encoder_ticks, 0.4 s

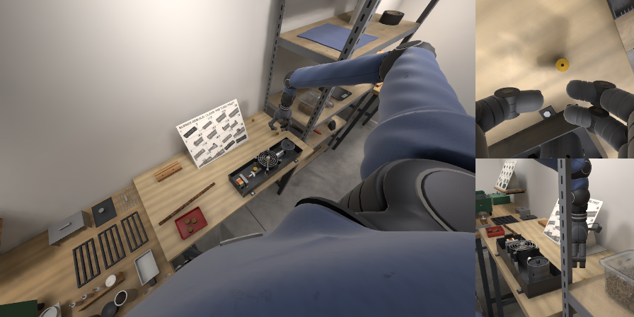R joints 88 60 -117 80 -61 4 -139, 745 -629 923, -1 1 -100, -34 -94 0, 23, tips 0 -24 159, 15 22 161, -15 21 161. Torso joints 919. Base. Head -24 55. Camera 124 -40 1724, 52 -23 -82, -41 -91 0
3044,2733,712,2961,1358,2089,469,23,0,-24,159,15,22,161,-15,21,161,919,0,0,2048,1776,2672

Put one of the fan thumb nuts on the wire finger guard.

3041,2710,688,2906,1382,2118,297,23,0,-24,159,15,21,160,-15,22,161,919,0,0,2048,1776,2671
